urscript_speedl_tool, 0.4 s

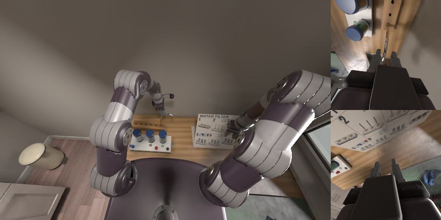R 390 654 291, 0 100 1, 95 0 -32, 34. L -21 674 483, 19 98 -1, 7 0 100, 30. Base. Camera 937, 0 81 59, 100 0 0

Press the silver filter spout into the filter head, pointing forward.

speedl(in_tool([0.000, 0.000, 0.000, 0.00, 0.00, 0.00]), a=5) # right
rq_move(164) # right
speedl(in_tool([0.024, 0.000, 0.129, 0.00, 0.00, 0.00]), a=5) # left
rq_move(173) # left
set_base([0.000, 0.000, 0.000])
